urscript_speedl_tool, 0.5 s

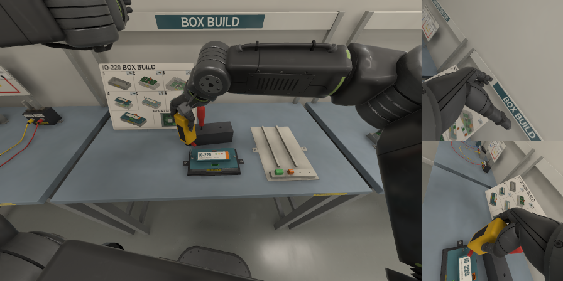R -78 278 318, 0 100 0, -77 0 63, 35, tips 13 17 104, 19 64 105, 3 65 105, -10 64 102, -23 59 91. L -159 14 445, 52 1 85, 85 -4 -52, 81, tips 13 10 103, 18 -89 104, 3 -89 105, -11 -90 102, -24 -88 86. Base. Camera 497, 0 74 67, 100 0 0

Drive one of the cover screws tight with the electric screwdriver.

speedl(in_tool([-0.001, 0.001, -0.001, 0.00, 0.00, 0.02]), a=5) # right
rq_move(191) # right
set_thumb([0.000, 0.000, 0.000]) # right
set_index([0.000, 0.000, 0.000]) # right
set_middle([0.000, 0.000, 0.000]) # right
set_ring([0.000, 0.000, 0.000]) # right
set_little([0.000, 0.000, 0.000]) # right
speedl(in_tool([0.000, 0.000, 0.000, 0.00, 0.00, 0.00]), a=5) # left
rq_move(0) # left
set_thumb([0.000, 0.000, 0.000]) # left
set_index([0.000, 0.000, 0.000]) # left
set_middle([0.000, 0.000, 0.000]) # left
set_ring([0.000, 0.000, 0.000]) # left
set_little([0.000, 0.000, 0.000]) # left
set_base([0.000, 0.000, 0.000])
